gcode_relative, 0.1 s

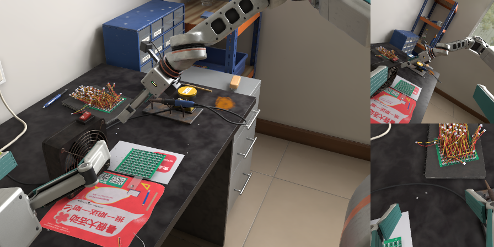R 760 -229 77, 63 3 -78, 5 -100 1, 114. L 565 255 307, 19 -98 -7, -94 -21 28, 144. Camera 220 562 629, 36 -76 -54, -90 -43 1

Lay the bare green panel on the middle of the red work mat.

T1 G91 G1 X-18.3 Y15.1 Z-0.2 A0.0 B-0.1 C0.3 S114.3
T2 G91 G1 X0.0 Y0.1 Z0.0
